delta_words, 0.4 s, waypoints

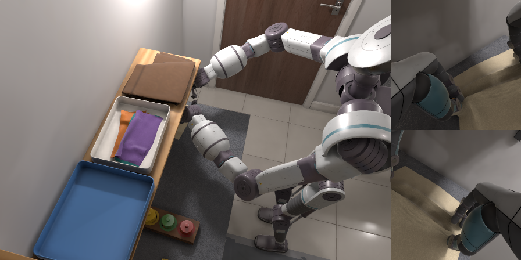R -53 1493 1237, -4 100 -3, -96 -4 27, 26, tips 21 34 153, 30 81 154, 5 82 154. L -107 1475 1063, -12 99 8, 95 14 -27, 0, tips 20 -48 151, 30 -58 153, 7 -55 151. Base. Camera 1522, 3 82 58, 100 -4 0

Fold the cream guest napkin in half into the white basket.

R down 8 near 1 tipright 1 close 1t500500500i500500500m500500500 L left 1 up 1t505477491i498517492m500504498 B500500500
